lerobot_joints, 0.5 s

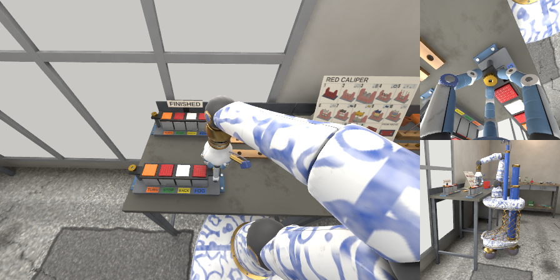R joints -30 -17 0 129 1 68 -84, 275 128 974, -1 1 -100, -41 91 1, 33, tips 0 -25 147, 21 12 146, -21 12 146. Torso joints 421. Base. Head 0 50. Camera 17 151 1441, 64 0 -77, 0 -100 0
{"j1.pos": -30.2, "j2.pos": -16.8, "j3.pos": 0.0, "j4.pos": 128.9, "j5.pos": 0.7, "j6.pos": 68.1, "j7.pos": -84.4, "grip.pos": 23, "thumb_x.pos": 0.0, "thumb_y.pos": -24.5, "thumb_z.pos": 146.8, "index_x.pos": 21.1, "index_y.pos": 12.4, "index_z.pos": 146.2, "middle_x.pos": -21.3, "middle_y.pos": 12.0, "middle_z.pos": 146.2, "t1.pos": 420.6, "forward.pos": 0.0, "left.pos": 0.0, "turn_left.pos": 0.0, "pan.pos": 0.1, "tilt.pos": 50.1}

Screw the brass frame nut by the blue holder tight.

{"j1.pos": -41.5, "j2.pos": -16.9, "j3.pos": -8.9, "j4.pos": 128.9, "j5.pos": -2.3, "j6.pos": 68.1, "j7.pos": -142.9, "grip.pos": 23, "thumb_x.pos": 0.0, "thumb_y.pos": -24.1, "thumb_z.pos": 146.2, "index_x.pos": 21.0, "index_y.pos": 12.3, "index_z.pos": 146.4, "middle_x.pos": -21.5, "middle_y.pos": 12.2, "middle_z.pos": 146.2, "t1.pos": 420.6, "forward.pos": 0.0, "left.pos": 0.1, "turn_left.pos": 0.0, "pan.pos": 0.1, "tilt.pos": 50.1}
